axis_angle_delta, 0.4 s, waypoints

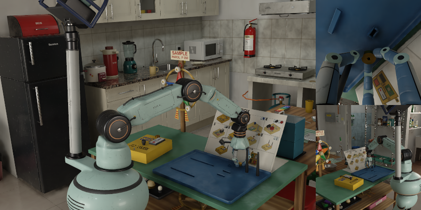R 617 -207 30, 0 0 -100, 100 8 0, 22, tips 0 -18 146, 17 9 146, -17 9 146. Base. Camera -834 -1096 804, 68 69 -26, 70 -71 -5

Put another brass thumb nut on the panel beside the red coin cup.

position: -4.1 7.9 3.0; rotation: -0.01 0.00 1.00 25.3; gripper: 0.7; thumb: 0.0 1.2 -0.6; index: -1.7 -0.9 -0.9; middle: 1.7 -1.0 -0.9
base: 0.0 0.0 0.0
